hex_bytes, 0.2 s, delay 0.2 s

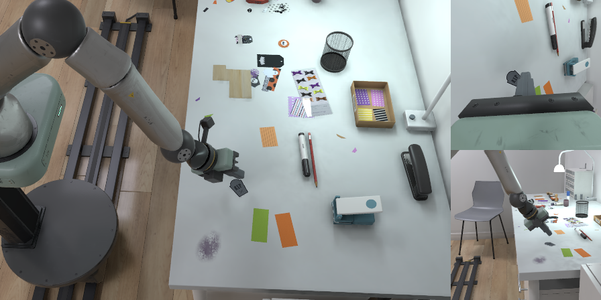R 48 1014 567, 64 76 11, 77 -62 -19, 0. Camera 1068, 1 85 53, 100 -1 0

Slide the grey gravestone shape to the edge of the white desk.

801800810800800800FFF
